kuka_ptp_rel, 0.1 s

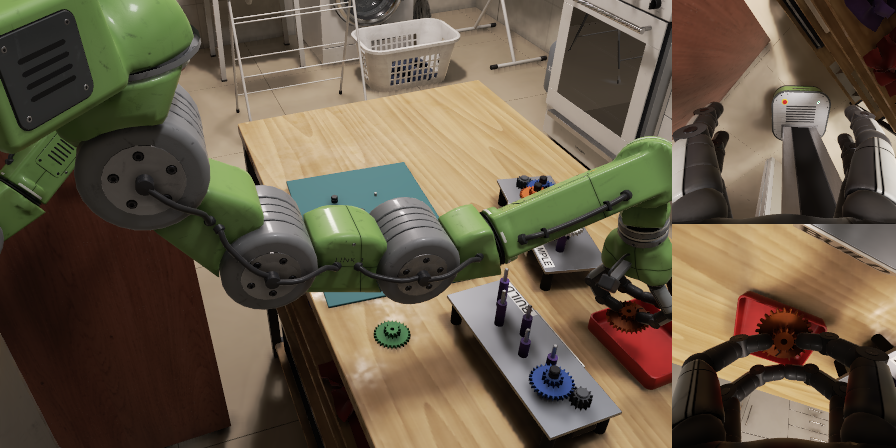R joints 49 35 28 43 142 115 23, 486 -666 91, 14 -16 -98, 36 93 -10, 21, tips 18 -18 131, 18 19 131, -18 6 130, -18 -6 130. L joints -12 -48 84 83 105 165 -153, 363 138 106, 0 0 -100, 0 -100 0, 126, tips 18 74 147, 18 -74 147, -18 -74 147, -18 74 147. Torso joints 747. Base. Camera -285 -589 762, 70 37 -61, 44 -90 -4

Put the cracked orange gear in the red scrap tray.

R: PTP_REL {A1 -0.03, A2 2.46, A3 -2.90, A4 -1.31, A5 1.85, A6 -3.60, A7 4.89}
R: GRIP(5.6)
L: PTP_REL {A1 -0.01, A2 -0.04, A3 -0.01, A4 0.06, A5 0.00, A6 0.00, A7 0.01}
